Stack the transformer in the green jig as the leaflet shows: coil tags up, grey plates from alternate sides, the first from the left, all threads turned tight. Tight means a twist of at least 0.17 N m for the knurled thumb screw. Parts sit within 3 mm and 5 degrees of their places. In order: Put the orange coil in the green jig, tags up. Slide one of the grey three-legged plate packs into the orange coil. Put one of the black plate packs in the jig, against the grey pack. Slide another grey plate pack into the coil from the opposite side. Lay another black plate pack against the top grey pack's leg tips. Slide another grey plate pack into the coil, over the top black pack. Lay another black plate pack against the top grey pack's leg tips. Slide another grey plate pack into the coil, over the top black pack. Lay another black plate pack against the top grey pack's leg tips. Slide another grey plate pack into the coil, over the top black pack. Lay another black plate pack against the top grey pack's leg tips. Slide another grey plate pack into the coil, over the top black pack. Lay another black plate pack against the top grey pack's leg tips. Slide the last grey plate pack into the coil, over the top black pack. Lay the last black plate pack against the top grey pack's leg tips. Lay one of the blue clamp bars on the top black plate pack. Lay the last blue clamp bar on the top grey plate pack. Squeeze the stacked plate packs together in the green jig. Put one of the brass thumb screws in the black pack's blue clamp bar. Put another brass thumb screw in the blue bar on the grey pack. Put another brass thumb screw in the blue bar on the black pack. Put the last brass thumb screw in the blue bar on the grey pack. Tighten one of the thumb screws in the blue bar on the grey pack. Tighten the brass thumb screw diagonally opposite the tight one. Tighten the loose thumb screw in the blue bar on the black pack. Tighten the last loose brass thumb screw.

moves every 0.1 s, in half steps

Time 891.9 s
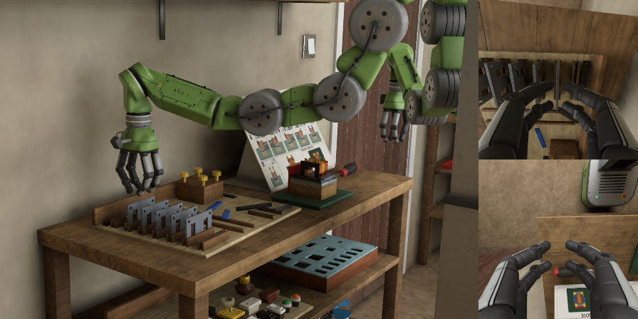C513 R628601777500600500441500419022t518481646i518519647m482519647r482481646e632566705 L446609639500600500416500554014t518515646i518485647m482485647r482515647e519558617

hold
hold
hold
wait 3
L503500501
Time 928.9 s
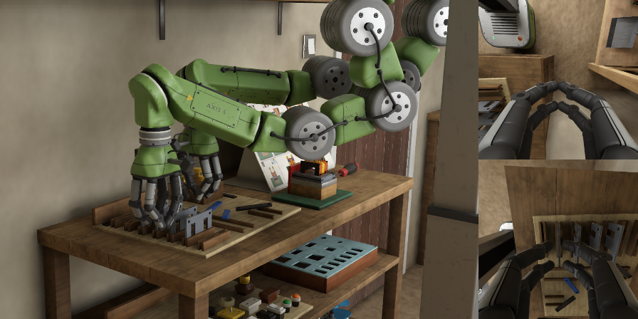C513 R482604614501600500416500554013t518485647i518515646m482515647r482485647e557541641 L466602558501600500441501419000t518507646i518494646m482494646r482507645e539561577

Lm500504499
hold
hold
hold
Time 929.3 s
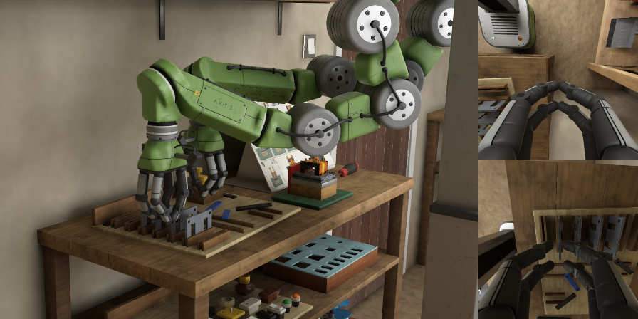C513 R484604617500600499416501554013t518485647i518515646m482515647r482485647e557541641 L468601561501600499441500420000t518507646i518494646m482494646r482507645e540561577

hold
hold
hold
hold
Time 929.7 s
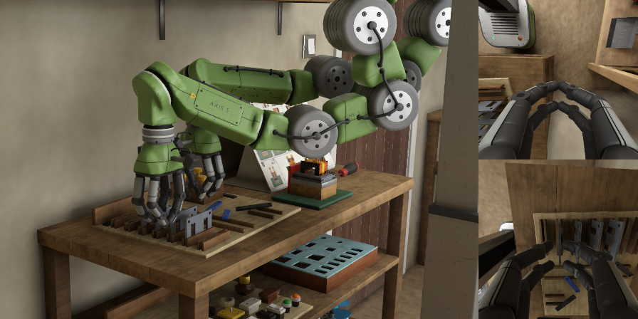C513 R483604615500600500416500554013t518485647i518515646m482515647r482485647e557541641 L467602559501600500441500419000t518507646i518494646m482494646r482507645e539561577

hold
R503502501
R502506499
R503510501
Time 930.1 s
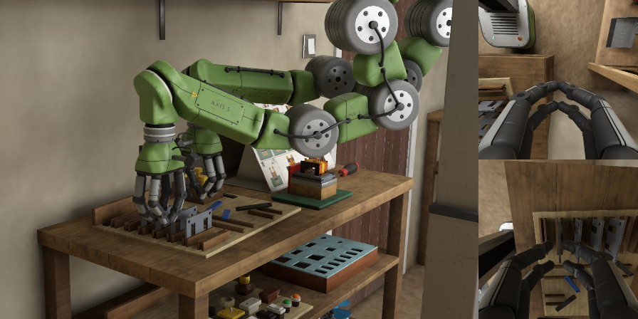C513 R483605616500600500416500554013t518485647i518515646m482515647r482485647e557541641 L467602560501600500441500420000t518507646i518494646m482494646r482507645e539561577

R504512503
R505512506
R508512507
R506510504
